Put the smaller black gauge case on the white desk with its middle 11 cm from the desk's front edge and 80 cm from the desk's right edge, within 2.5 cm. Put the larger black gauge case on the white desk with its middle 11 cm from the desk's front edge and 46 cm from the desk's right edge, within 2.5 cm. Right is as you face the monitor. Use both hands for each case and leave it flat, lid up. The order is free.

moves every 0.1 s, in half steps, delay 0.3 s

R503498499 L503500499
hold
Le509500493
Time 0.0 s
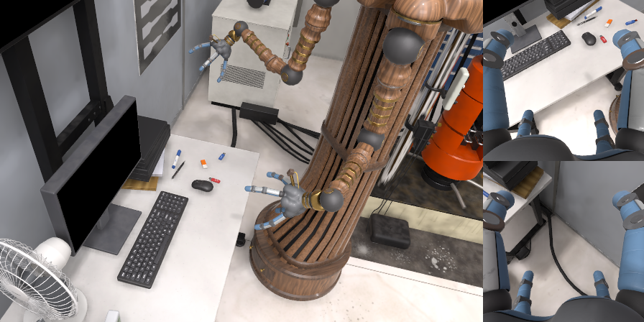C542 R475774743437575480513535593195t500390679i609500679m500609679r391500679e586738679 L549780504426554541519459589196t500610679i610500679m500390679r390500679e658739562

hold
Le515500489
hold
Le515498489
Le518498488
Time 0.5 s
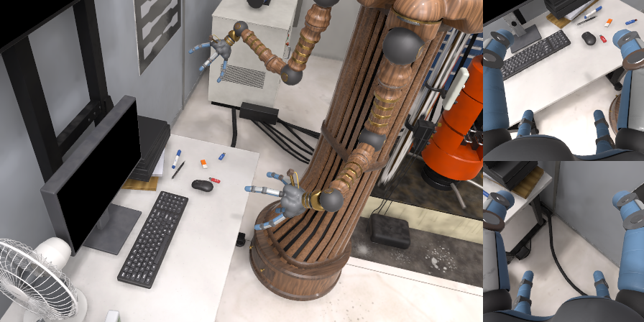C542 R475774743437575480513535593195t500390679i609500679m500609679r391500679e586738679 L549780504426554541519459589196t500610679i610500679m500390679r390500679e660739561

Le516498487
L503500499t500498500i498500500m500502500r502500500
L495502513499498497500t500492500i492500500m500508500r508500500e516498498
L484504530497494490500t500488500i488500500m500512500r512500500
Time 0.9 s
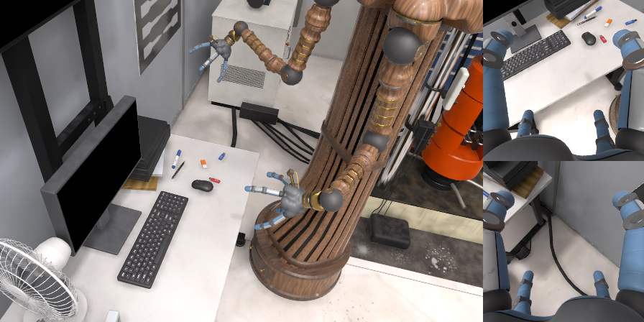C542 R475774744437575480513535593195t500390679i609500679m500609679r391500679e586738679 L549781504426554541519459589196t500610679i610500679m500390679r390500679e664738558

L474510550497492486500t500489500i489500500m500511500r511500500
L466516564497490481500t500492500i489500500m500511500r511500500e525492508
L457522576494490478500t500495500i489500500m500511500r511500500e521494502
L455528581492488476500t500495500i489500500m500511500r511500500
